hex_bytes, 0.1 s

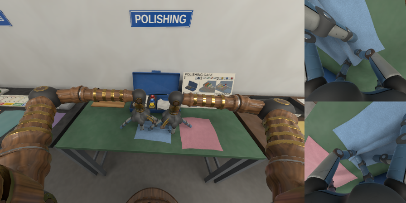R 125 624 410, 0 100 0, -10 0 100, 4, tips 0 -12 178, 146 0 158, 0 11 179, -146 0 158. L -72 624 431, 0 100 0, 10 0 -99, 4, tips 0 8 178, 146 0 158, 0 -16 178, -146 0 158. Base. Camera 1492, 0 66 75, 100 0 0

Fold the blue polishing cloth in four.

800800800800800800FFF8008118068008008008007ED807800800800800800800800800800FF58007E68038008008008008197FC800800800800800800
